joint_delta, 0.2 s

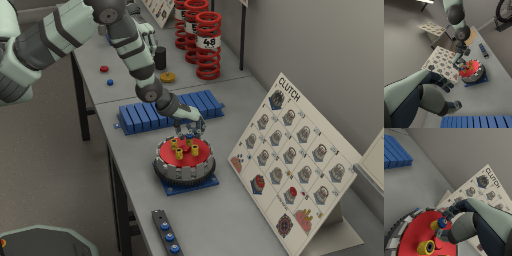R joints 132 14 11 119 16 27 -4, 516 -219 119, 6 -1 -100, 100 -7 6, 28, tips 12 19 105, 20 60 106, 5 59 105, -8 34 55. L joints 139 28 30 117 -6 -11 -54, 458 29 253, -5 -26 -97, -51 84 -20, 29, tips 13 -18 105, 20 -60 105, 5 -60 106, -8 -34 55. Torso joints 698. Base. Camera 95 -1469 1054, 27 78 -57, 94 -33 -1

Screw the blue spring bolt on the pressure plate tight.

R499502499500497500498490t500505500i500494500m500495500r500500500 L500499500500500500500499t500500500i500500500m500500500r500500499
